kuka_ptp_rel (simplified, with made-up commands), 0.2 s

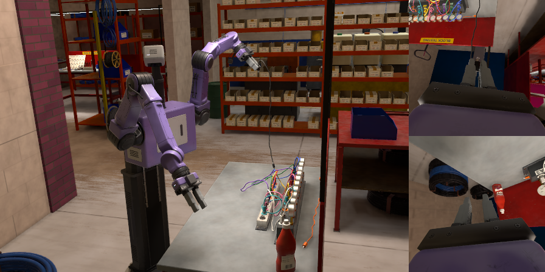R joints 153 -2 -7 120 -22 12 20, 574 -291 187, 68 -6 -73, 9 100 0, 27. L joints 164 -10 -105 96 101 -123 -45, 216 566 567, 71 11 -70, -16 99 0, 13. Torso joints 677. Base. Camera 1528 -1254 859, -66 70 -29, 73 68 -5

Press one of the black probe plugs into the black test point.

R: PTP_REL {A1 -0.06, A2 0.01, A3 0.02, A4 -0.10, A5 0.02, A6 -0.07, A7 0.02}
L: PTP_REL {A1 -2.47, A2 -0.57, A3 0.91, A4 2.56, A5 -1.30, A6 3.10, A7 -2.07}
L: GRIP(0.0)
